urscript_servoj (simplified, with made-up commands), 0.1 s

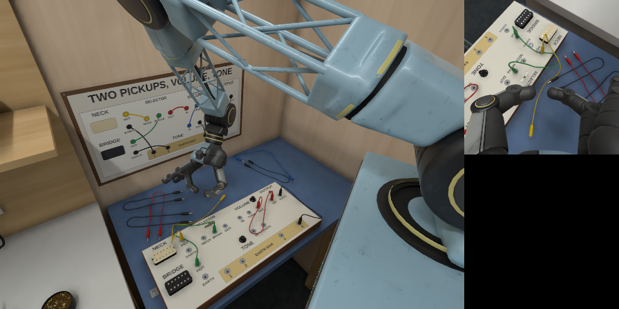R joints -6 68 -38 107 -105 -70 88, 588 -100 130, -8 55 -83, 99 16 1, 19, tips 0 -22 158, 30 125 157, 0 20 160, -30 122 160. Torso joints 778. Base. Camera 182 341 724, 44 -68 -59, -84 -55 2
servoj([-0.1041, 1.1859, -0.6699, 1.8687, -1.8377, -1.2274, 1.5392])
rq_move(223)
set_thumb([0.000, -0.022, 0.158])
set_index([0.030, 0.125, 0.157])
set_middle([0.000, 0.020, 0.160])
set_ring([-0.030, 0.122, 0.160])
set_torso([0.778])
set_base([0.000, 0.000, 0.0000])

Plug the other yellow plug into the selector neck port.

servoj([-0.1387, 1.1853, -0.7484, 1.8655, -1.8433, -1.1178, 1.5438])
rq_move(224)
set_ring([-0.030, 0.126, 0.156])
